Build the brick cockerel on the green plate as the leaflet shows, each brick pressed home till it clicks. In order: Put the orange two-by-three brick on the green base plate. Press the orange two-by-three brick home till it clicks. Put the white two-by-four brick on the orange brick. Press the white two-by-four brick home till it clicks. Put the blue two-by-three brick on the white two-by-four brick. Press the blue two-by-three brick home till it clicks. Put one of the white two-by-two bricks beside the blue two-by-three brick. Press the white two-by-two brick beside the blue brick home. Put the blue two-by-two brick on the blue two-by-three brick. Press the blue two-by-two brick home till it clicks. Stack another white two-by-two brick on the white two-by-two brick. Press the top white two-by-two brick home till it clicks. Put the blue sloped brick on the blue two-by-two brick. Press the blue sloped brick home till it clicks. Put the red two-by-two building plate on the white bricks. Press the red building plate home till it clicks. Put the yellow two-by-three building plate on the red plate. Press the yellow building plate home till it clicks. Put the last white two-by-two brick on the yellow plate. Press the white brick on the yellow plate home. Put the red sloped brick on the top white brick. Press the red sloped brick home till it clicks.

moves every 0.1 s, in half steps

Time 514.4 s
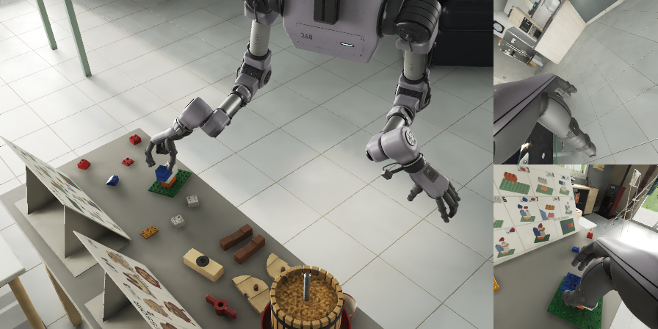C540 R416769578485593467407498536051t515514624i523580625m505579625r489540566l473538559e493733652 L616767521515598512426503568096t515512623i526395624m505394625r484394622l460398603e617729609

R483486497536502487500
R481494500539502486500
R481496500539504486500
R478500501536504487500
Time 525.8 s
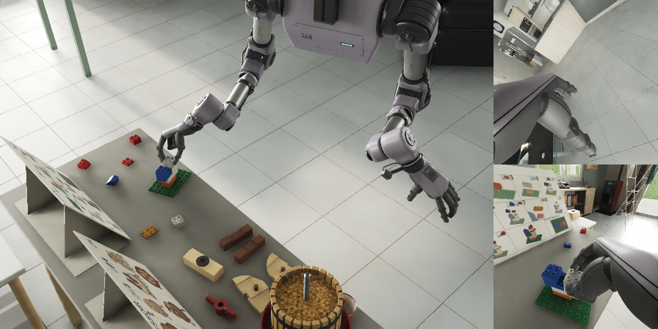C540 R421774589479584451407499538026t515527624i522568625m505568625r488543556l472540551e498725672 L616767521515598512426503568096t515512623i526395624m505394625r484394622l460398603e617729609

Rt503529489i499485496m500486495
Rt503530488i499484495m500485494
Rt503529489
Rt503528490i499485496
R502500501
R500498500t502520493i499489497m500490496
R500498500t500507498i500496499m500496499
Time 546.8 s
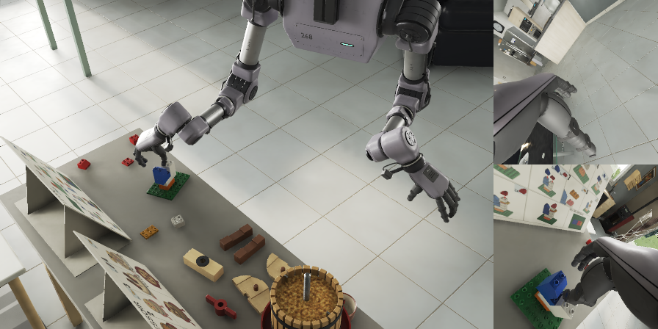C540 R411768579503599516401501512048t515515625i523578625m505579625r489541566l473537560e481734632 L616767521515598512426503568096t515512623i526395624m505394625r484394622l460398603e617729609

R479478466i500501500
R491498488
R501514505
R503516507
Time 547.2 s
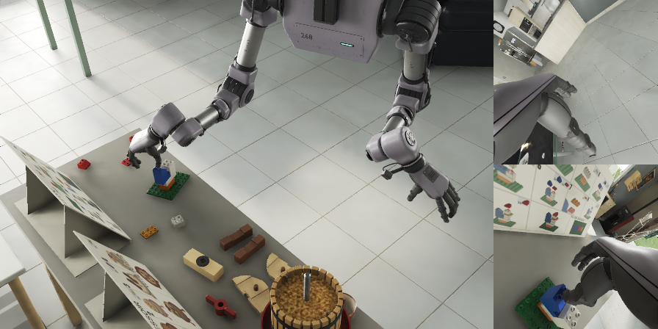C540 R407765574503599516401501512050t515514625i523579625m505580625r489541566l473538560e479733628 L616767521515598512426503568096t515512623i526395624m505394625r484394622l460398603e617729609

R504514505
R506518506
R510526511502500501500
R513532513503500502500
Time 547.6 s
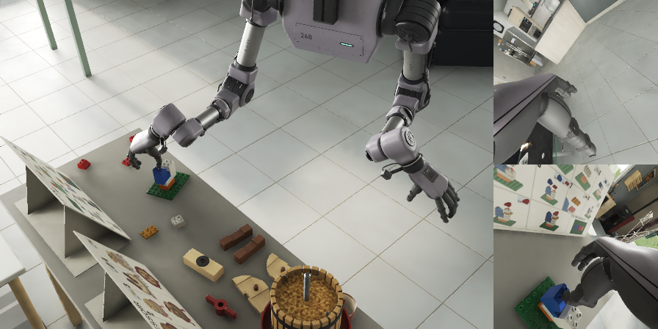C540 R407766575503599515401501512051t514513624i523579625m505580625r489541566l473538560e480733629 L615767521515598512426503568096t515512623i526395624m505394625r484394622l460398603e617729609

R517536515
R516538517
Rt502500501
R514538515
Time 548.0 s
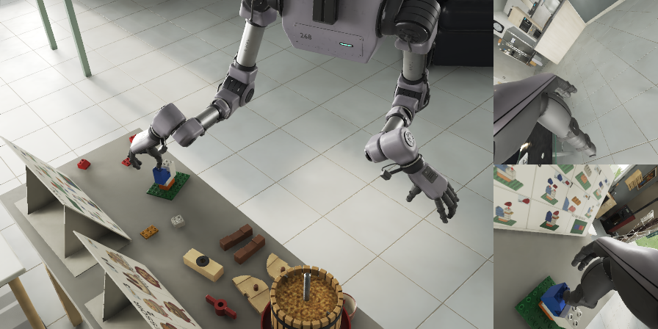C540 R407766575503599515401502512050t514514624i523579625m505580625r489541566l473538560e480733629 L615767521515598512426503568096t515512623i526395624m505394625r484394622l460398603e617729609

hold
hold
R512524512t501500501m500499500
R509510508503500502500t501505501i500497500m500497500l500500499
R504492500t500510500i500494500m500494499r500500497l500500497
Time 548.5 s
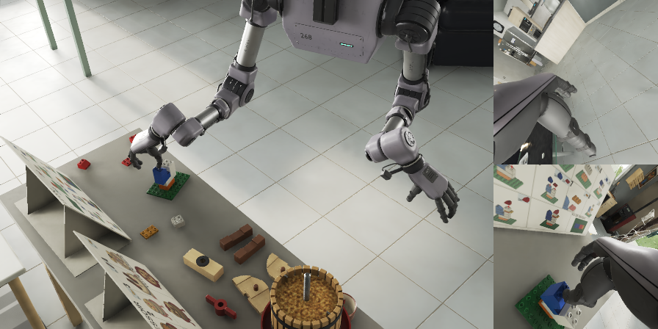C540 R408766575505599515401503512047t516517624i523579625m505579625r489541566l473538559e479733629 L615767521515598512426503568096t515512623i526395624m505394625r484394622l460398603e617729609

R498478496t500514498i499492499m500492498
R496466495500500504500t499496500i500501500m500501500r500500501l500500501
R497466498499500502500
R500464500
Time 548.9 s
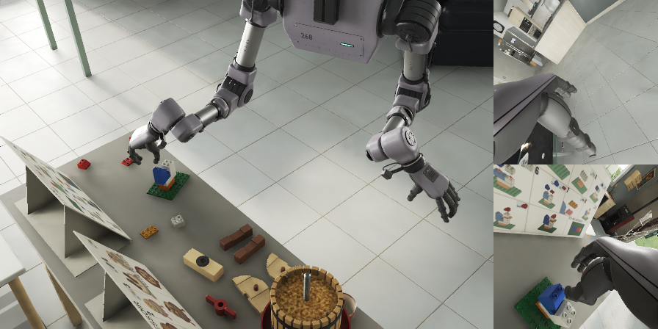C540 R408761574504599515401502512042t515519624i523576625m505576625r489540565l473538559e478733628 L616767521515598512426503568096t515512623i526395624m505394625r484394622l460398603e617729609

R500464500
R498476499m500501500
R500492500
hold
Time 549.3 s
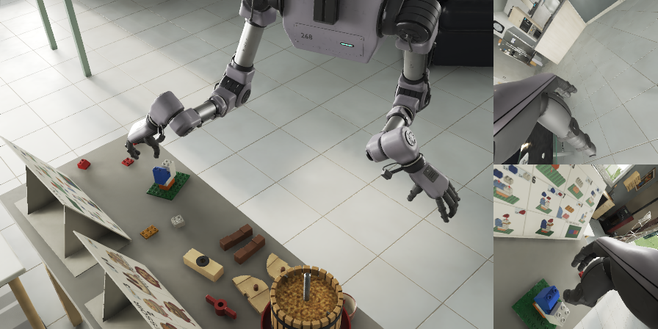C540 R407755574503599515401502512047t515516624i523577625m505578625r489541566l473538559e477732627 L616767521515598512426503568096t515512623i526395624m505394625r484394622l460398603e617729609

hold
hold
Rt500497501i500504501m500495498
Rt500489502i501513502m500480488
Rt500480500i502521500m500468468
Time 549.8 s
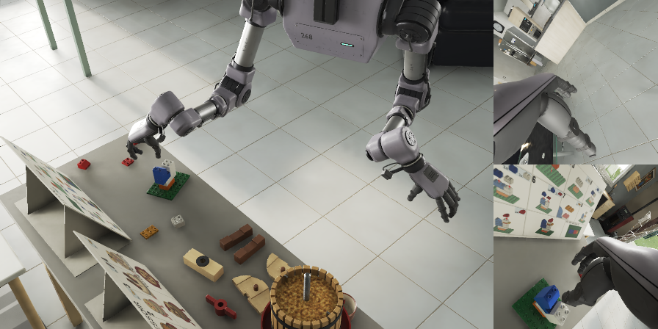C540 R408756574503599516401502512052t514508626i524587627m505563617r489541566l473538559e477732627 L616767521515598512426503568096t515512623i526395624m505394625r484394622l460398603e617729609

Rt501478498i502521498m500474459
Rt501484497m500487468
Rm500498483
Rm500500492
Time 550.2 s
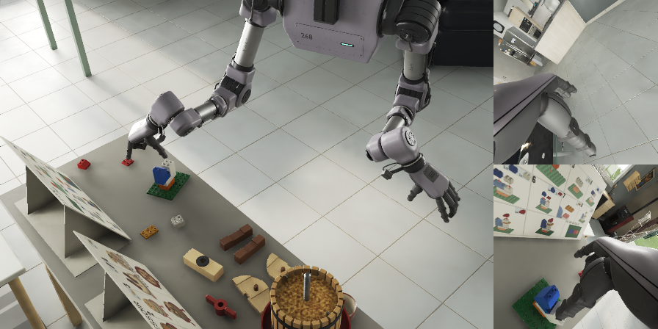C540 R408756574503599516401502512070t515489623i526604625m505544577r489541566l473538559e477732627 L616767521515598512426503568096t515512623i526395624m505394625r484394622l460398603e617729609

Ri500501500
Rt500499500
hold
hold
R491508511500494500500t500507502i500497501
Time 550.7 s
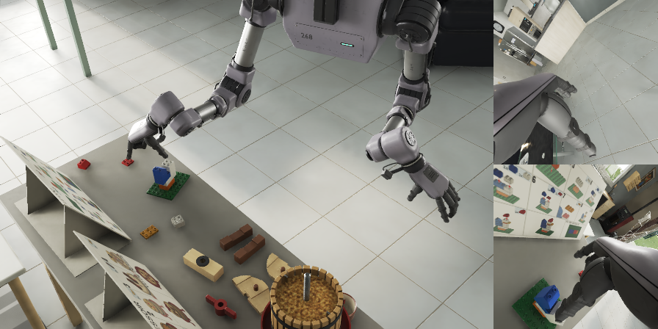C540 R408756574503599515401502512071t515488623i526603625m505544574r489541566l473538559e477732627 L616767521515598512426503568096t515512623i526395624m505394625r484394622l460398603e617729609

R481518524497488501500t500511502i500494501
R469528540497482501500t500511501i499491500
R463534550496476500500t500509500i499490500
R461538553496470500500t500508495i499491496
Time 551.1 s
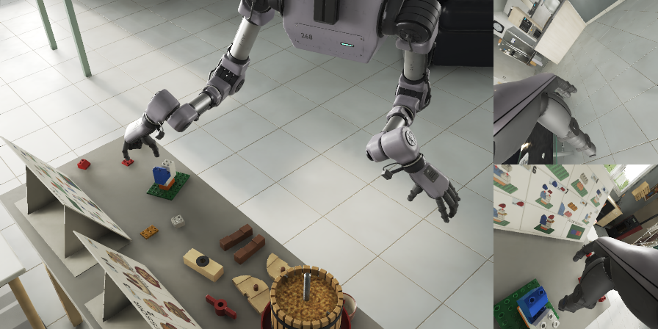C540 R401762583501599514400502497051t515502625i525591626m505544574r489541566l473538559e471730641 L616767521515598512426503568096t515512623i526395624m505394625r484394622l460398603e617729609

R461538553493466500500t500510491i499491492
R463536550493464500500t500510487i500491488
R463534550494464499500t500510488i500491488
R464532548492466498500t500503499i500497500
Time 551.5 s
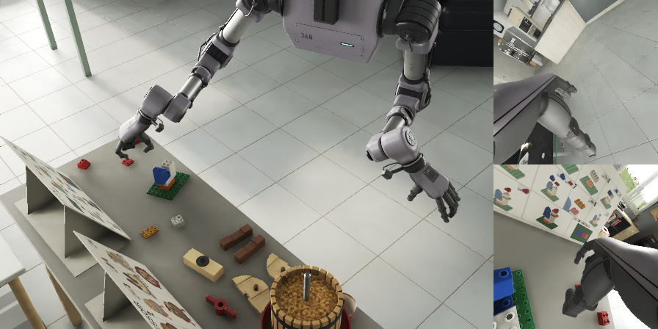C540 R393770593499600510404502471031t516515611i524578612m505544574r489541566l473538559e462718664 L616767521515598512426503568096t515512623i526395624m505394625r484394622l460398603e618729609

R465532547492466498500t500510498i499490497m500500498r500500498l500500499
R465534547494466499500t500501497i500498496m500499500r500499500l500499500
R463536550495464497500t500500496i500500495m500500501
R462536552493466496500i500503499m500500501r500500501l500500501
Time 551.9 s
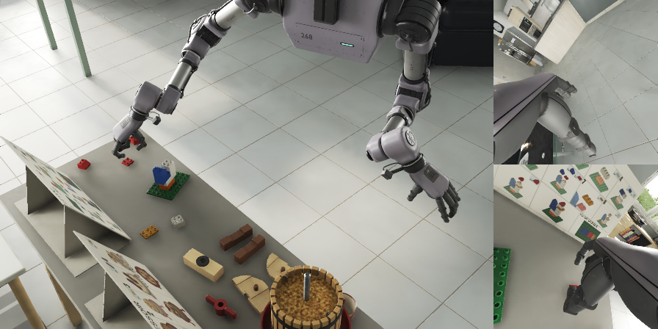C540 R385777603500600505415502448027t516517609i524576610m505543574r489540566l473537559e454703676 L616767521515598512426503568096t515512623i526395624m505394625r484394622l460398603e617729609

R460534551493468496500
R462532547494474499500
R467530543496478500500
R476524532498484499500
